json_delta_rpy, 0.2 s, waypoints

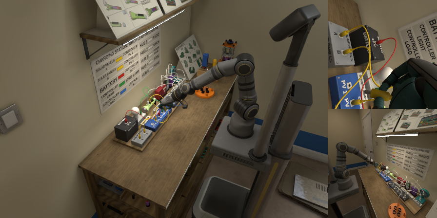R 501 96 180, 25 -22 -94, 86 49 12, 2, tips 13 27 91, 16 45 91, 5 38 53. Base. Camera 9 1081 1002, 36 -72 -60, -89 -45 0

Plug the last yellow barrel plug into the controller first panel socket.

{"arm": {"position": {"x": 10.9, "y": 2.9, "z": 0.7}, "rotation": {"roll": -5.4, "pitch": -4.2, "yaw": -4.3}, "grip": 0.00, "thumb": {"thumb_x": 2.0, "thumb_y": 9.5, "thumb_z": -4.0}, "index": {"index_x": 1.2, "index_y": -7.5, "index_z": -4.0}, "middle": {"middle_x": 0.0, "middle_y": -0.1, "middle_z": 0.0}}, "base": {"forward": 0.0, "left": -0.1, "turn_left": 0.0}}
